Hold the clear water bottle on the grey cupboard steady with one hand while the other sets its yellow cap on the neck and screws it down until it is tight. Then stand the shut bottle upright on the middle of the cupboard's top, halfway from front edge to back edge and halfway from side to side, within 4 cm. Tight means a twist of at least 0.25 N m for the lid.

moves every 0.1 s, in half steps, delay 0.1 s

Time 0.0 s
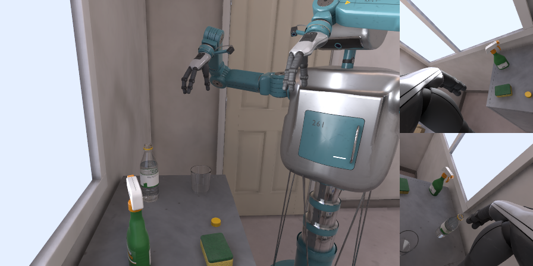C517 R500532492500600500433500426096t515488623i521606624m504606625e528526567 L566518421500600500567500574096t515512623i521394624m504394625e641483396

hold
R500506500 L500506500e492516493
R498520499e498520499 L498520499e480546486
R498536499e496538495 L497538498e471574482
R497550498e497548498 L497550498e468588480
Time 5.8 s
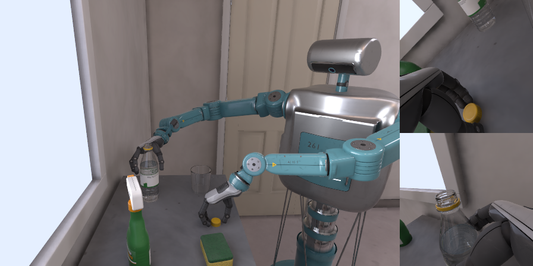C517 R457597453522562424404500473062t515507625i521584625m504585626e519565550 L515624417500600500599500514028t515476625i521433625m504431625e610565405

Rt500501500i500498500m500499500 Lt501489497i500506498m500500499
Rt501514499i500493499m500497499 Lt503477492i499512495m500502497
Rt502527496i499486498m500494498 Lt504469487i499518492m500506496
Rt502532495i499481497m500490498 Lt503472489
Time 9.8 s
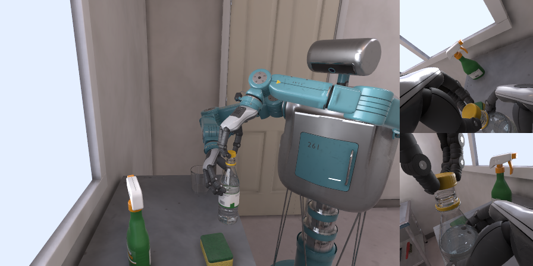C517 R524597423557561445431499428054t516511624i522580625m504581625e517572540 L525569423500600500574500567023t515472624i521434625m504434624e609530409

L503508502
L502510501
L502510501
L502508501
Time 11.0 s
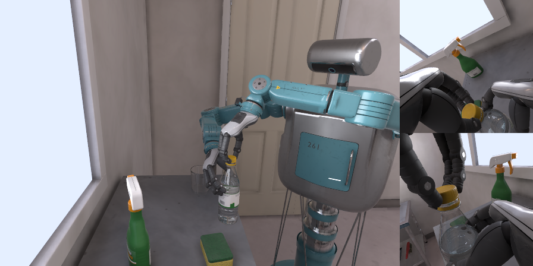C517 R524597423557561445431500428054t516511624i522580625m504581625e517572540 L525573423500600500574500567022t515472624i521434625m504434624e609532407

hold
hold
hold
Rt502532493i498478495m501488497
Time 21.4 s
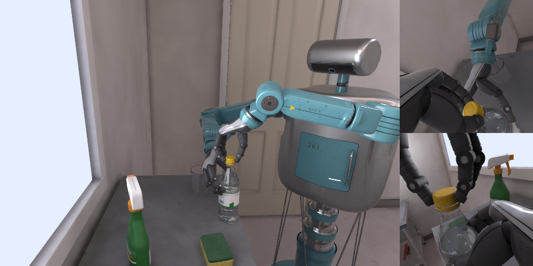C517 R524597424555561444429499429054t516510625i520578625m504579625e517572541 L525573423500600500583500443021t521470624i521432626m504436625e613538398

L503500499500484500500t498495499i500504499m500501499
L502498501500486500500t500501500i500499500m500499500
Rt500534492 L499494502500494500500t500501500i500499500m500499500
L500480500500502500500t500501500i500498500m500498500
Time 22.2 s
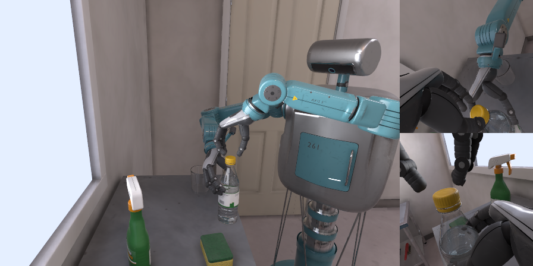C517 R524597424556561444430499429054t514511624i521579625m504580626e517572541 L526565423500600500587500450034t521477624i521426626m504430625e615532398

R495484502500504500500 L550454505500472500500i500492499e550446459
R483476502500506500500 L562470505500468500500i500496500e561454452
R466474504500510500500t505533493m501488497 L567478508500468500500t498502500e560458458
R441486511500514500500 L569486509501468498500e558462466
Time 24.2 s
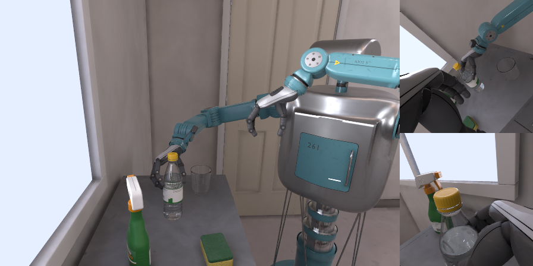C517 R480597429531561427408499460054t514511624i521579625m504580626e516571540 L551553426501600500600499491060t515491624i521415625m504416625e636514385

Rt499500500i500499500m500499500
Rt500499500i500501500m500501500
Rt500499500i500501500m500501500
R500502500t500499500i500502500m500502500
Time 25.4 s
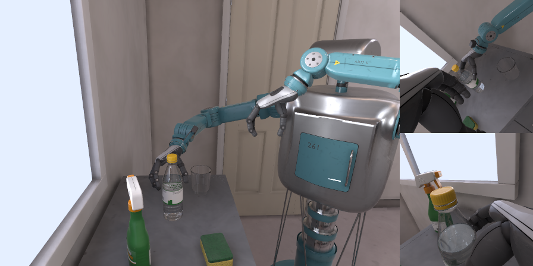C517 R480597429531561427408499460080t515500624i521596625m504594626e516570541 L551553426501600500600499491060t515491624i521415625m504416625e636514385

R487478532i500504500
R482470540
R477462549
R476456555
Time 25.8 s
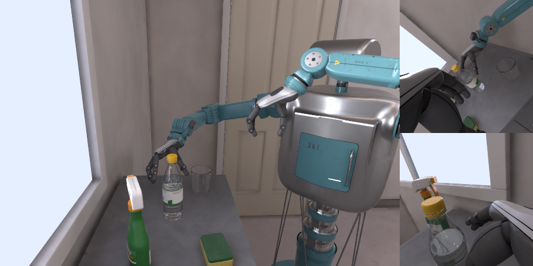C517 R477592436531561427408499460095t515492624i521601626m504602626e517566547 L551553426501600500600499491060t515491624i521415625m504416625e636514385

R477450558
R479452550
R484460537
R490476522
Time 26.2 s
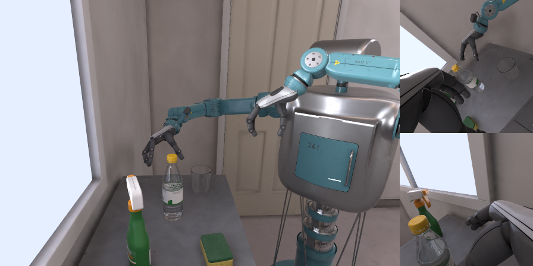C517 R472582447531561427408499460096t515491624i521601626m504603626e519560553 L551553426501600500600499491060t515491624i521415625m504416625e636514385

R497488510
hold
R500500500
hold
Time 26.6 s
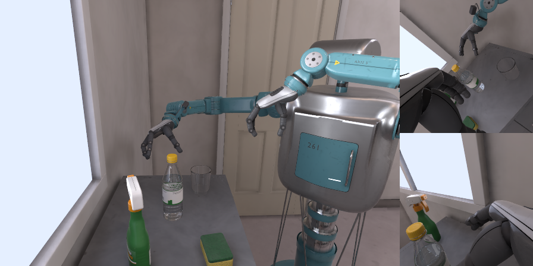C517 R471580449531561427409499460096t515491624i521601626m504603626e519559554 L551553426501600500600499491060t515491624i521415625m504416625e636514385

hold
hold
hold
hold
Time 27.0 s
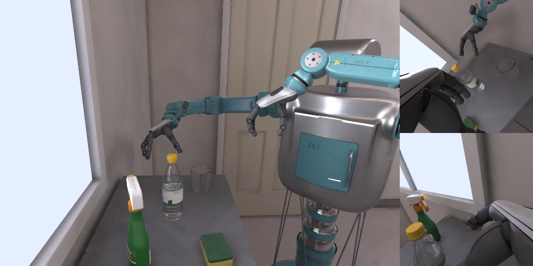C517 R471580449531561427409499460096t515491624i521601626m504603626e519559554 L551553426501600500600499491060t515491624i521415625m504416625e636514385

hold
hold
hold
hold
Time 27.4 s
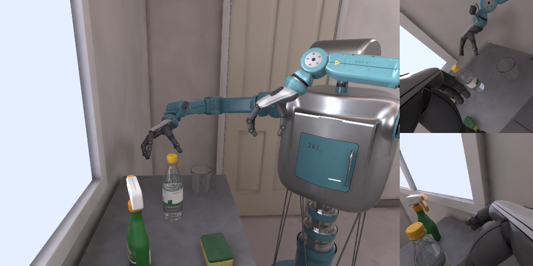C517 R471580449531561427409499460096t515491624i521601626m504603626e519559554 L551553426501600500600499491060t515491624i521415625m504416625e636514385

done
